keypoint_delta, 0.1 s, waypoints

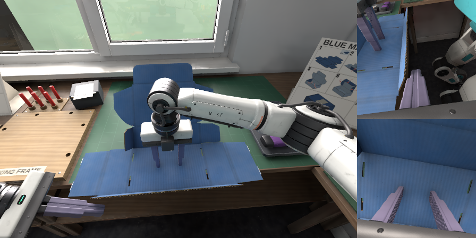R -31 454 278, 0 100 1, 99 0 10, 60. L -201 437 130, 82 57 9, 11 0 -99, 0. Base. Head -5 43. Camera 1229, 0 69 73, 100 0 0

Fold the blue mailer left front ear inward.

R502512499498499498498500501 L491492546500501499500501499 B500500500 E498500
